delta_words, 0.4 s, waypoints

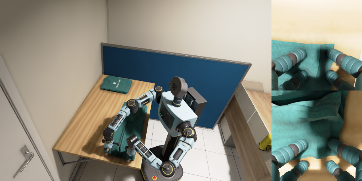R -120 1240 748, 0 100 0, -19 0 -98, 29, tips 19 -21 131, 19 24 131, -19 21 131, -19 -21 131. L 58 1240 700, 0 100 0, -19 0 -98, 29, tips 19 22 131, 19 -23 130, -19 -22 131, -19 22 131. Base. Camera 1259, 5 62 78, 100 -8 0

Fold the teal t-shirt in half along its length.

R right 1 down 2 away 6 tipaway 0 close 14t500508500i500493500m500494500r500508500 L right 1 down 2 away 6 tipaway 0 close 11t500494500i500505500m500506500r500494500 B500500500
